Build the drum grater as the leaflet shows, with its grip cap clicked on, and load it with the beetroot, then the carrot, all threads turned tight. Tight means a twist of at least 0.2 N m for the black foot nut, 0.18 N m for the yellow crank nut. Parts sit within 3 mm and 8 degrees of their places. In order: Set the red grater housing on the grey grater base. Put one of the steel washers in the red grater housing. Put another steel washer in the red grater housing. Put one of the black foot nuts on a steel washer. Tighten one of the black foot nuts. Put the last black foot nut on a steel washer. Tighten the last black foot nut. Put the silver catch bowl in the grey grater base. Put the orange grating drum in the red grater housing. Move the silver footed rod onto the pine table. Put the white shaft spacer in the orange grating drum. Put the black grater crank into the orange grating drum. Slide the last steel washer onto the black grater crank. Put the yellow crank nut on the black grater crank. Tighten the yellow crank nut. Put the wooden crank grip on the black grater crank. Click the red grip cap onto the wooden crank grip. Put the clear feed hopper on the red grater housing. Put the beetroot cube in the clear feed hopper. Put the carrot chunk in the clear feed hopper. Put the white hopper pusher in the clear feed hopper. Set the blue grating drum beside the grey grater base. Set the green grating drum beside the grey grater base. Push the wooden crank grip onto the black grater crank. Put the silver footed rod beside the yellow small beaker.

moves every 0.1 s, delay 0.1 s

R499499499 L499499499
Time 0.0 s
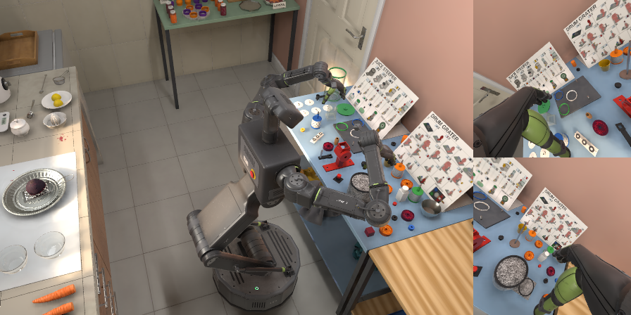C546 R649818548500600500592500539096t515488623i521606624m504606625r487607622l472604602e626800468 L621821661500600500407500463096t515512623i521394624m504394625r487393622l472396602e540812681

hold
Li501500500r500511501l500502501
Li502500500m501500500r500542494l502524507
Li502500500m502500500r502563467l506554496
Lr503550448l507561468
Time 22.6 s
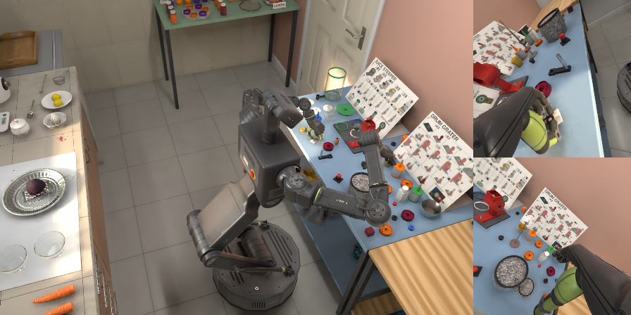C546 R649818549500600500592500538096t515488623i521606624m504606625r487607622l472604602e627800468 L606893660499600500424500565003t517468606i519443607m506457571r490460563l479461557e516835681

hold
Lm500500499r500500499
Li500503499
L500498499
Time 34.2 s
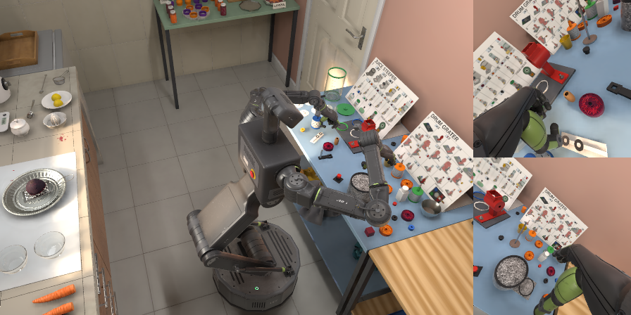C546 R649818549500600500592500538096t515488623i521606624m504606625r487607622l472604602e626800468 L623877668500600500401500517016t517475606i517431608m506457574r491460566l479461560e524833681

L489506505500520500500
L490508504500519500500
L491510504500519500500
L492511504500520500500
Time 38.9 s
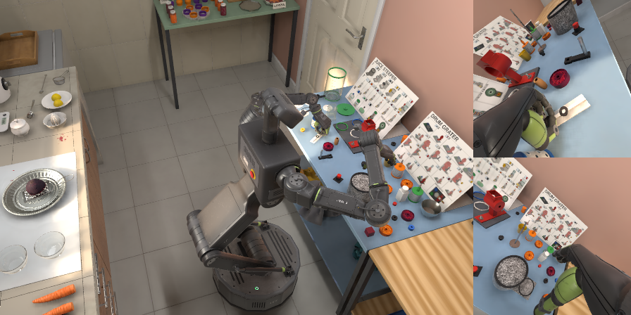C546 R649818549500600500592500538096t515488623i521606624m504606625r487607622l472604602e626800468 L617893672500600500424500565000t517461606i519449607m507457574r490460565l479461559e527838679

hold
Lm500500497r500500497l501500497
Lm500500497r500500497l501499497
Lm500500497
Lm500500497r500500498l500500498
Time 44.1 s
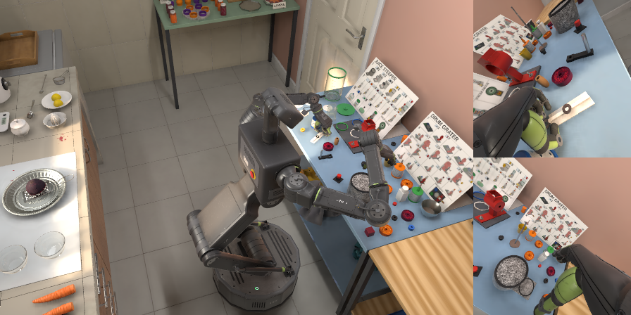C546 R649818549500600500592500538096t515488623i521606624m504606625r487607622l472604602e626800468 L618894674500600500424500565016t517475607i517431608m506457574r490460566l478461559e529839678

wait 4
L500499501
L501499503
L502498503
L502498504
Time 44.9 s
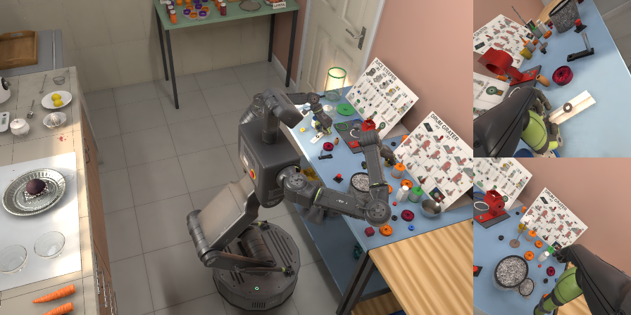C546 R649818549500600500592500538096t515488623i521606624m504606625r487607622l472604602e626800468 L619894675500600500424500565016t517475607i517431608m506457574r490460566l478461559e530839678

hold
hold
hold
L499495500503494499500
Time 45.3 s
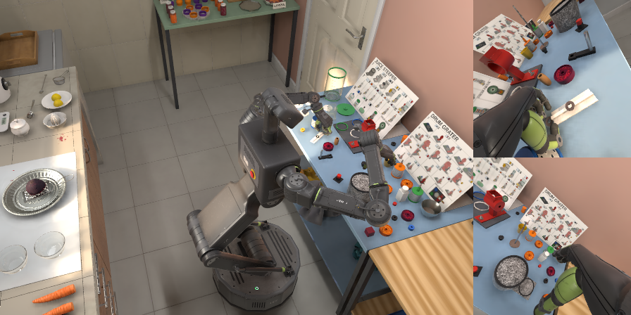C546 R649818549500600500592500538096t515488623i521606624m504606625r487607622l472604602e626800468 L619893675500600500424500565016t517475607i517431608m506457574r490460566l478461559e531839678

L499491499506489497500
L500490500507487496500
L502492502507487495500
L505496504506487495500
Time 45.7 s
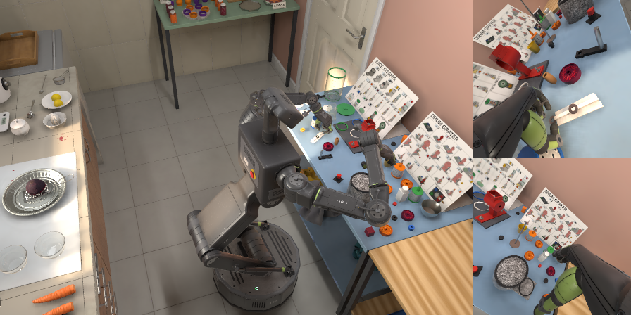C546 R649818549500600500592500538096t515488623i521606624m504606625r487607622l472604602e626800468 L620890676504599510414499550016t517475607i517431608m506457574r490460566l478461559e524836680

L507498505506488496500
L505498503504492498500
hold
hold
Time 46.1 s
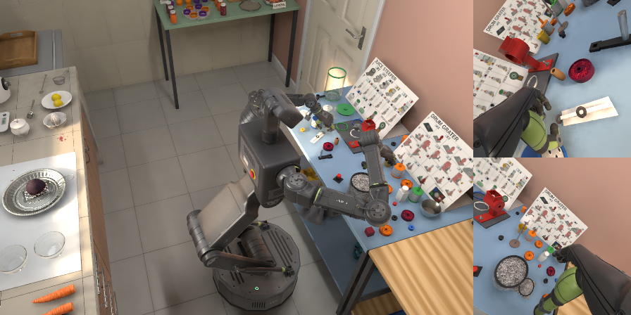C546 R649818549500600500592500538096t515488623i521606624m504606625r487607622l472604602e626800468 L622890678506598516408500540016t517475607i517431608m506457574r490460566l478461559e523836680

hold
L499508501
L500517502500501499500
L501516501
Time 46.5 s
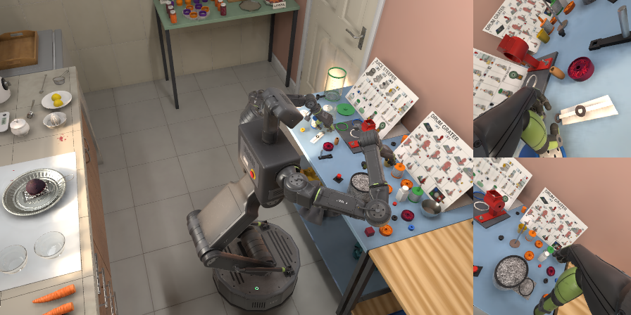C546 R649818549500600500592500538096t515488623i521606624m504606625r487607622l472604602e626800468 L622894679507598516408500540016t517475607i517431608m506457574r490460566l478461559e523837679

L500509501
L500503500
hold
Li500500501
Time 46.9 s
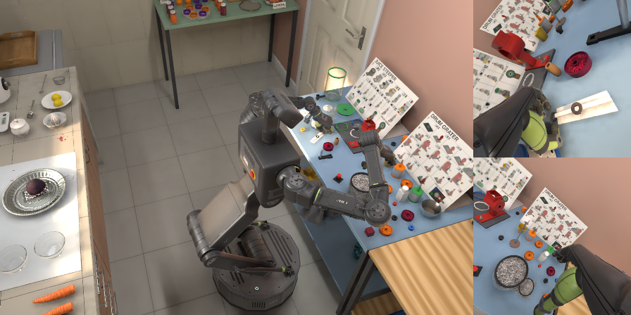C546 R649818548500600500592500538096t515488623i521606624m504606625r487607622l472604602e626800468 L623896679508598516409501541016t517475606i517431607m506457574r490460566l478461559e524839679

hold
Lt501495500i501504501
L498501500
L497501500i500505501
Li500505501
Lt500499500i500505500
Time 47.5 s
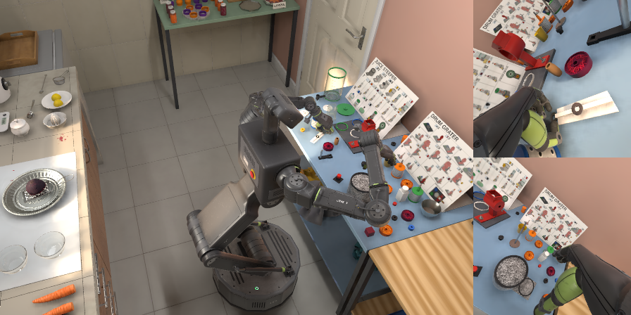C546 R649818548500600500592500538096t515488623i521606624m504606625r487607622l472604602e626800468 L623896679508598516409501541009t518470606i518435607m506457574r490460566l478461559e524838679

Lt500498500i501505500
Lt500497500i501505500
Lt500497500
Lt500499499i500501499m500500499
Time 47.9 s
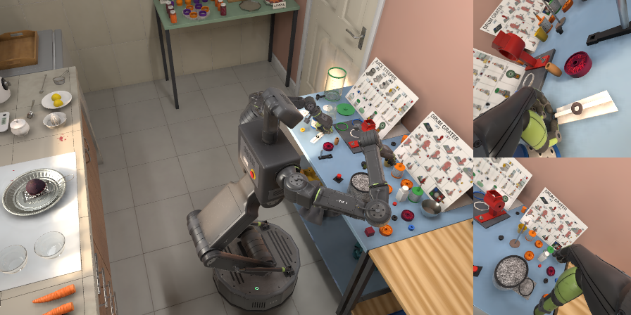C546 R649818548500600500592500538096t515488623i521606624m504606625r487607622l472604602e627800468 L623895679508598516409501540006t518469607i518439608m506457574r490460566l478461559e524838679

Lt500497498i500503498m500500497r500500497l501500498
hold
Li500505499m500500497r500500497l501500497
Li501505499m500500497r500500497
Lm500500497r500500497l500500498
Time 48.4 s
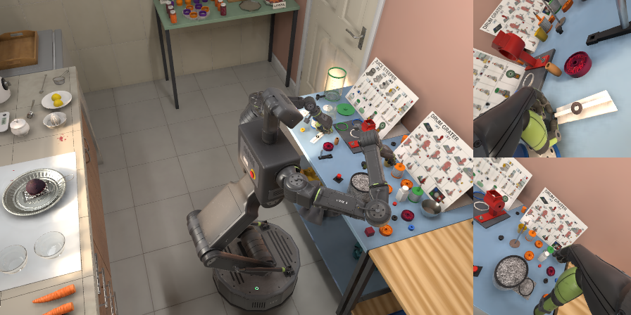C546 R649818548500600500592500538096t515488623i521606624m504606625r487607622l472604602e627800468 L623896679508598516409501541006t518469607i518439608m506457570r490460562l479461556e524838679

Lt500497498m500500497r500500497l500500498
hold
Lm500500497r500499498l500499498
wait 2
L498497500m500499499r499499499l500499499
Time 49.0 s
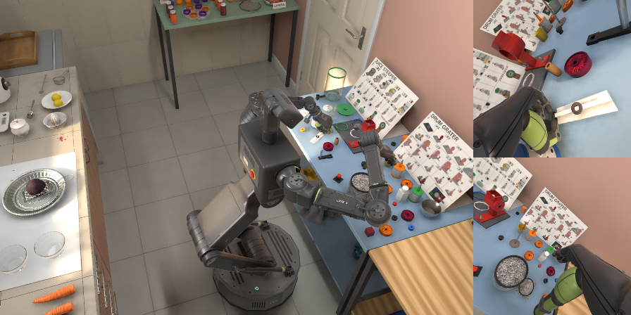C546 R649818548500600500592500538096t515488623i521606624m504606625r487607622l472604602e627800468 L623896679508598516409501541006t518469607i518439608m506457566r491459559l479460553e524838679

L498491500
L499477500
L499463500
L499452499e499480507
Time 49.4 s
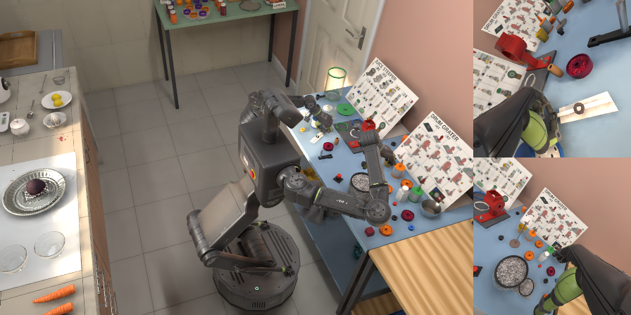C546 R649818549500600500592500538096t515488623i521606624m504606625r487607622l472604602e627800468 L622889679507598516409500541006t518468606i518439608m506456565r490459558l478459552e523835680

L499447499
L499445499
L499445499
L499444499
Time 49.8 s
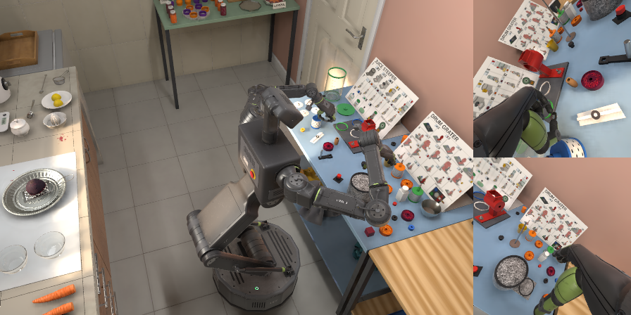C546 R649818549500600500592500538096t515488623i521606624m504606625r487607622l472604602e626800468 L622867679508598516409500540006t518468606i518439608m506456565r490459558l478459552e523827683

L499445499
L499445499
L499449499
L499467499
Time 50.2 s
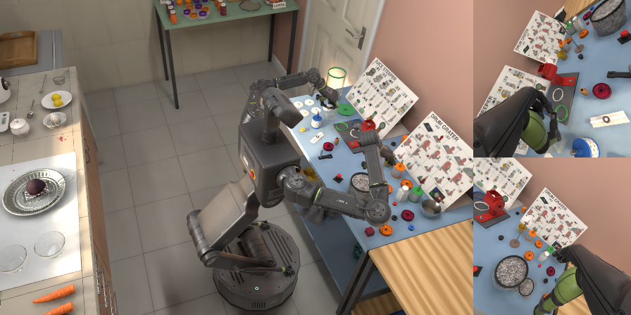C546 R649818549500600500592500538096t515488623i521606624m504606625r487607622l472604602e626800468 L622844679508598516409500540006t518468606i518439608m506456565r490459558l478459552e528820683

L499488499
hold
hold
hold
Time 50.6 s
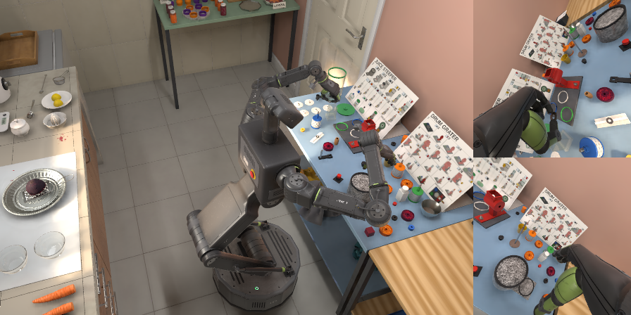C546 R649818549500600500592500538096t515488623i521606624m504606625r487607622l472604602e626800468 L622839679507598516409500540006t518468606i518439608m506456565r490459558l478459552e529820683

hold
B500502497
Lt500498499i501506497r500499499 B502507486
B504514472
B506522457
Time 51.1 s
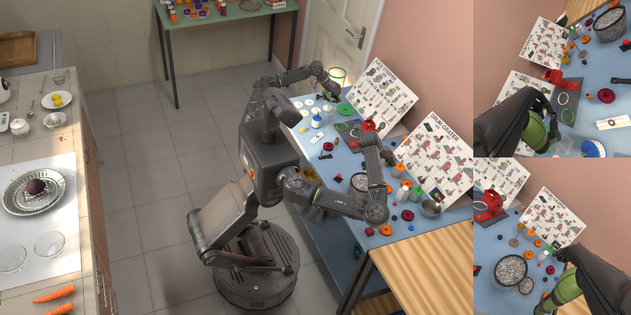C546 R649818546500600500594500535096t515488623i521606624m504606625r487607622l472604602e623800467 L627838678508598516410500544006t518469607i518439608m506456565r490458557l478459552e534820686

B508528446
B510533436
B511535430
B511537427
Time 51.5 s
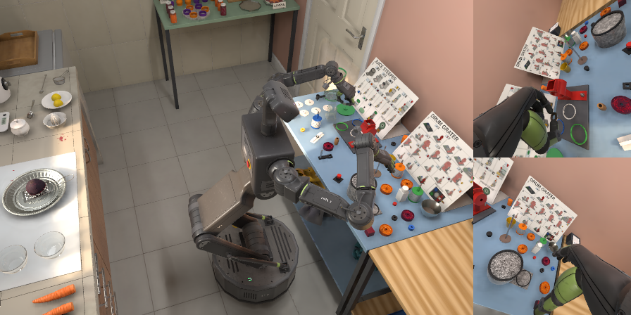C546 R645818538500600500599500517096t515488623i521606624m504606625r487607622l472604602e605800465 L648839672511598514420500560006t518469607i518440608m506456565r490458557l478459552e557820696

B511536428
B511534432
B510531439
B508526449
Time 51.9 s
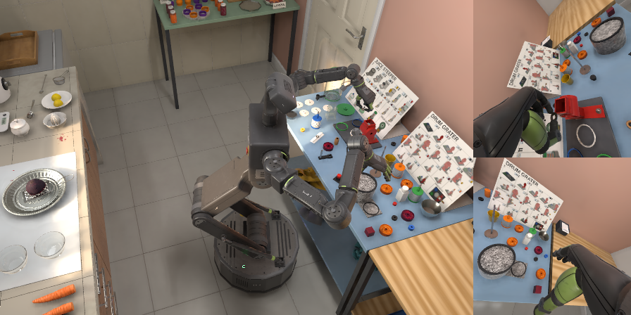C546 R639818530500600500600500496096t515488623i521606624m504606625r487607622l472604602e585800466 L669839660513598511434500575006t518469607i518440608m506456565r490458557l478459552e586820703

B505520462
B503512476
B501505489
hold
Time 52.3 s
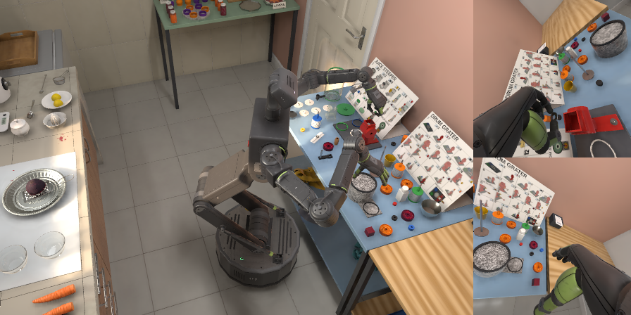C546 R636818527500600500599500488096t515488623i521606624m504606625r487607622l472604602e576800467 L677839655514598510440500580006t518469607i518440608m506456565r490458557l478459552e597819703

hold
hold
hold
L519502508500506500500
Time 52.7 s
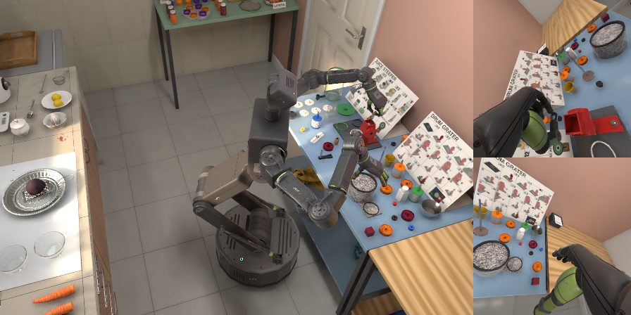C546 R636818527500600500599500488096t515488623i521606624m504606625r487607622l472604602e577800468 L676839654514598511440500580006t518469607i518440608m506456565r490458557l478459552e597820703

L536508513500513500500
L534522511500516500500
L521536507500517500500
L509545505500516499500
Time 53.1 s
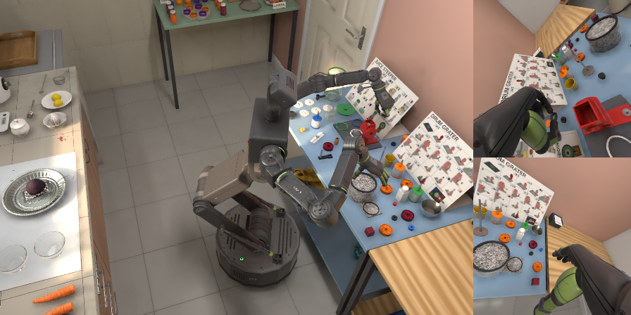C546 R636818527500600500599500488096t515488623i521606624m504606625r487607622l472604602e577800468 L689848659515599507459500591006t518469607i518440608m506456565r490458557l478459552e606822694

L503548503500514499500
L501549502500514499500
L501550500500514500500
L501551500500514500500
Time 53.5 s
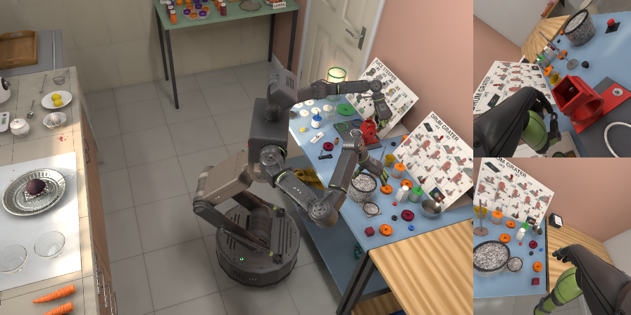C546 R636818527500600500599500488096t515488623i521606624m504606625r487607622l472604602e577800468 L691870660517599503479501598006t518469607i518440608m506456565r490458557l478459552e608830689

L501546500500513500500
L500528501501508499500
L499508500501503499500
hold
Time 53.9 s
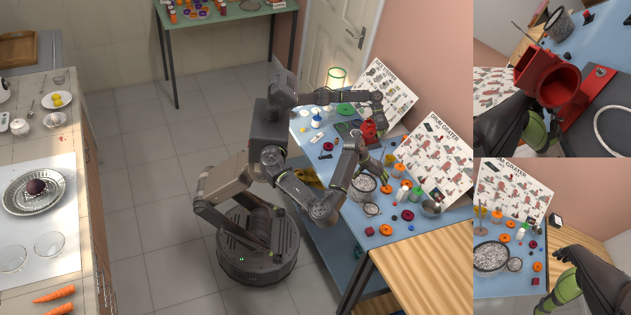C546 R636818527500600500599500488096t515488623i521606624m504606625r487607622l472604602e577800468 L691883660517599501491501600006t518469607i518440608m506456565r490458557l478459552e610833683

hold
hold
hold
L501503500
L501506500
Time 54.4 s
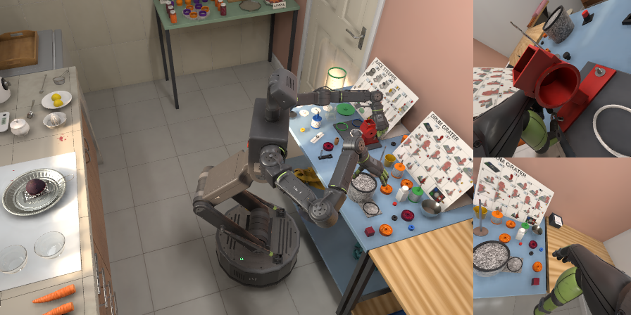C546 R636818527500600500599500488096t515488623i521606624m504606625r487607622l472604602e577800468 L691883660517599501491501600006t518469607i518440608m506456565r490458557l478459552e611833683

L500506500
L499505500
hold
Lt499496499i501505497
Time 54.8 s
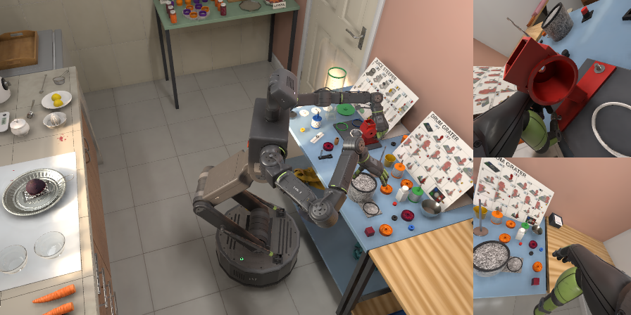C546 R636818527500600500599500488096t515488623i521606624m504606625r487607622l472604602e577800468 L692886660517599501491501600006t518469607i518440608m506456565r490458557l478459552e611834682

hold
hold
L499504500
L499509500
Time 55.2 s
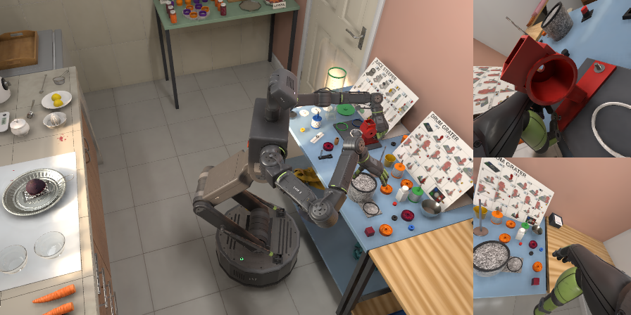C546 R636818527500600500599500488096t515488623i521606624m504606625r487607622l472604602e577800468 L692886660517599501491501600005t517469608i518441607m506456565r490458557l478459552e611834681

L498509500
L498505500
L499502500
hold
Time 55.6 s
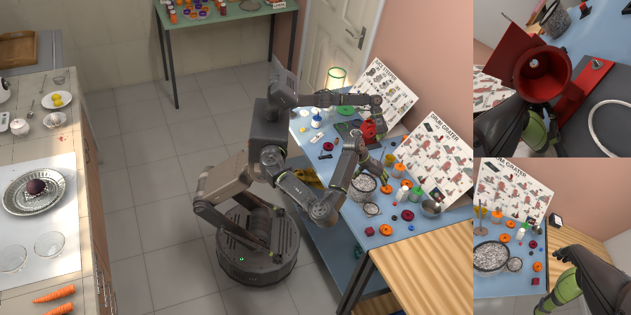C546 R636818527500600500599500488096t515488623i521606624m504606625r487607622l472604602e577800468 L692890660517599501491501600005t517469608i518441607m506456565r490458557l478459552e611835680

hold
hold
Lt500498499i500502499
Lt500500499i500501500
Lt500502500i500498500
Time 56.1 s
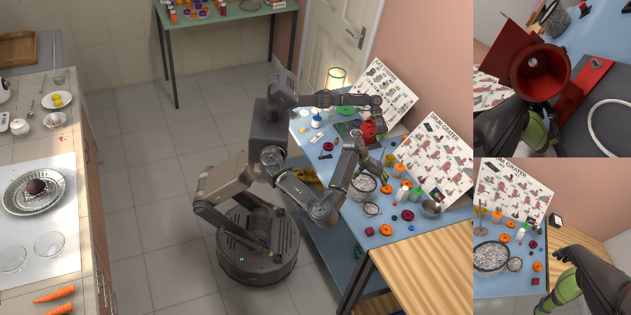C546 R636818527500600500599500488096t515488623i521606624m504606625r487607622l472604602e577800468 L692890660517599501491500600006t517469607i518440607m506456565r490458557l478459552e612835680

Lt500505501i500496500
Lt500507500i499490500m500500502r500500502l500500502
Li499492500m500501505l500500503
Lm500501507r500502506l500502505
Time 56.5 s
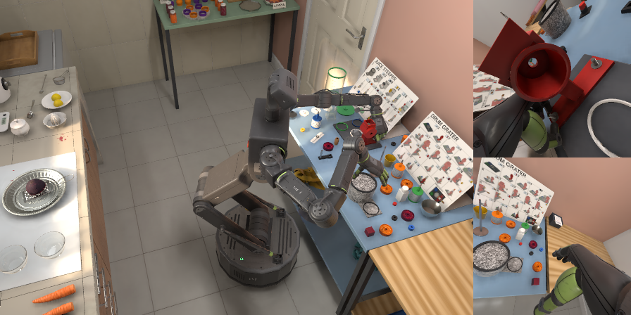C546 R636818527500600500599500488096t515488623i521606624m504606625r487607622l472604602e577800468 L692890660517599501491500600016t517475607i518432607m506456567r490458559l478459554e612835680

Lm500500506
L500491500t500500499m500500504r500500503l500500502
L503477500r500500502l501500502
L503475500m500500501r500500502
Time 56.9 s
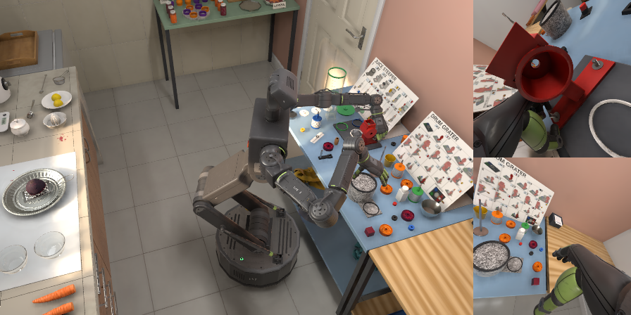C546 R636818527500600500599500488096t515488623i521606624m504606625r487607622l472604602e577800468 L693886660517599501491501600017t517476606i517431607m506457573r490459564l478460558e612833681

L501486500l501501502
L499496500m500500501r500500502
Lr500500501
hold
L499491500e501494502
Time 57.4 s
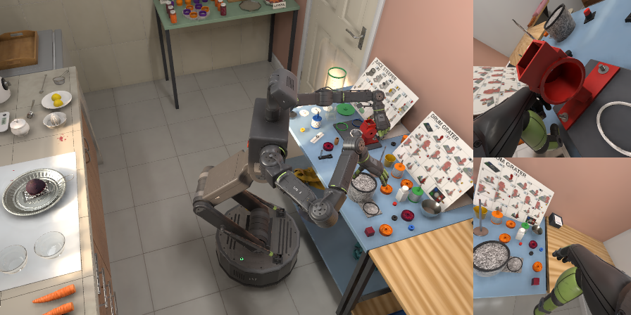C546 R636818527500600500599500488096t515488623i521606624m504606625r487607622l472604602e577800468 L693883660517599501491500600017t517476606i517431607m506457574r490460566l479461560e613832681

L499477500e501489505
L499474500e501488505
L498486499e501495502
hold
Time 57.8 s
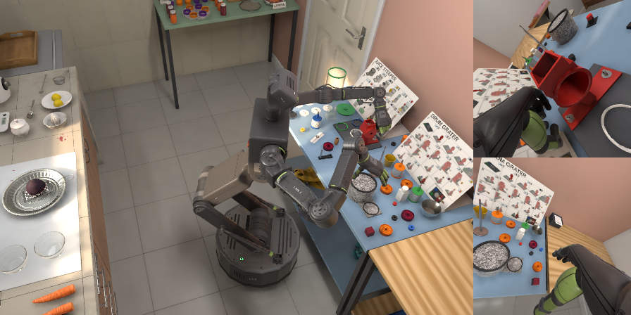C546 R636818527500600500599500488096t515488623i521606624m504606625r487607622l472604602e577800468 L693875660517599501491500600017t517476606i517431607m506457574r490460566l479461560e613828683

hold
hold
L499498500t500500502i499498503
Lt501505509i499491511m499499511
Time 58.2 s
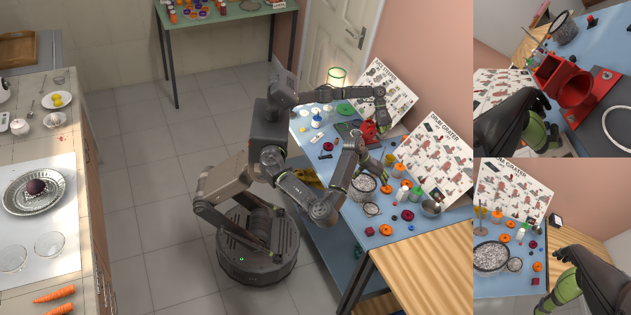C546 R636818527500600500599500488096t515488623i521606624m504606625r487607622l472604602e577800468 L693876660517599501491500600017t517476607i517430608m506457574r490460566l479461560e613828683

Lt501518517i501478517m499485535
Lt501529515i503470513m499463547
Lt498529507i506476505m501443536
Li506488499m501457515
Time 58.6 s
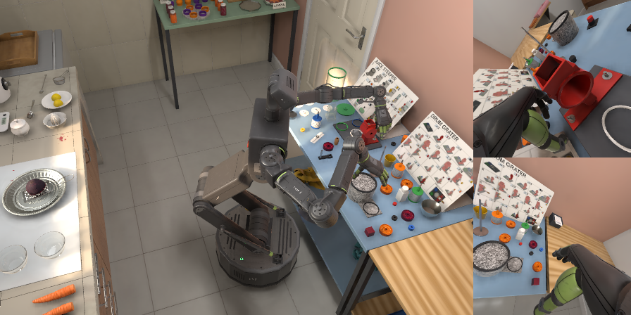C546 R636818527500600500599500488096t515488623i521606624m504606625r487607622l472604602e577800468 L693875660517599501491500600079t517504625i520398625m505422623r490460566l479461560e613828683

Lt498508499i504496499m501472502
Lt499503499
hold
hold
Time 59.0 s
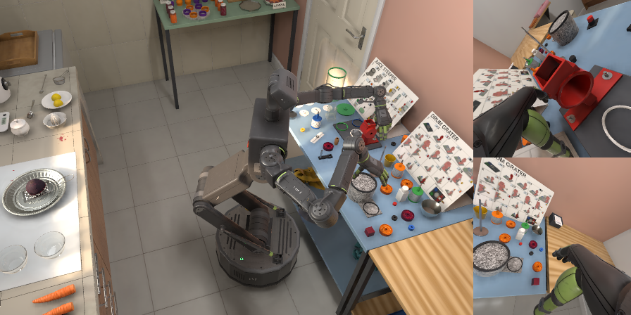C546 R636818527500600500599500488096t515488623i521606624m504606625r487607622l472604602e577800468 L693875660517599501491500600096t515512623i523394624m506394625r490460566l479461560e613828683

L499483500t500488501i500507501m500507500
L498467500t500483501i500512501m500512500
L498458500t500485501i500513501m500512500
L498460500t500487500i500511500m500512500
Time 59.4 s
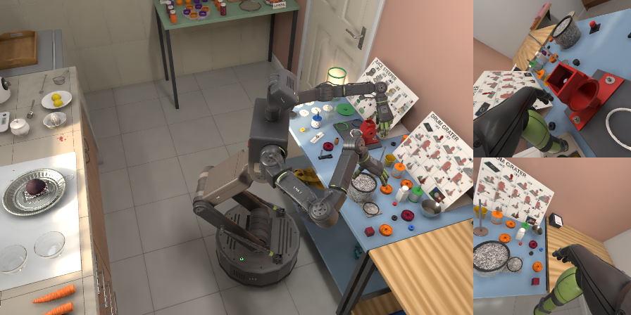C546 R636818527500600500599500488096t515488623i521606624m504606625r487607622l472604602e577800468 L693865660517599501491500600076t515497624i523406626m506405625r490460566l479461560e613824684

L499460499t500486500i500511500m500512500
L499463499t500486500i500510500m500512500
L499476500t500489500i500511500m500512500
Lt500498500i500511500m500511500
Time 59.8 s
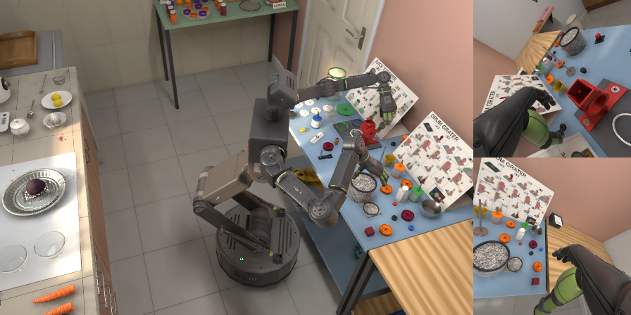C546 R636818527500600500599500488096t515488623i521606624m504606625r487607622l472604602e577800468 L693850660517599501491500600047t515481624i523419626m506420626r490460566l479461560e614818684

Lt500499500i500505500m500505500
Lt500502500i500502500
Lt500496499i500502499m500502499r500500499l500500499
Lt500501500i500501500m500501500r500501500l500500499 B500500499
Lt500496500i500503500m500503500r500500499 B499501491
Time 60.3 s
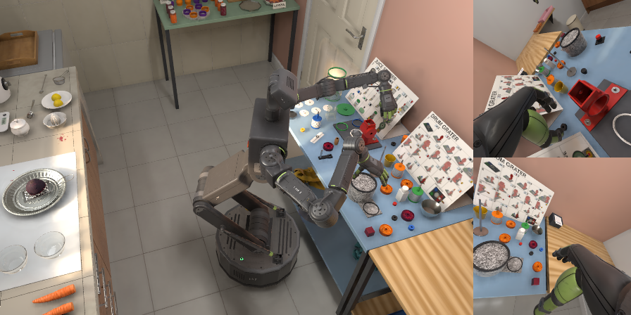C546 R636818527500600500599500488096t515488623i521606624m504606625r487607622l472604602e577800468 L693850660517599501491500600038t515480624i523427625m506426625r490460565l479461559e614818683

Lt499500500i501500500m501500500r500500501l500500501 B497503479
Lt500494499i500503499m500502499r500499499l500500499 B495505465
Lt499500500i500501500m501500500r500500501l500500501 B494507454
Lm500500501 B493509444
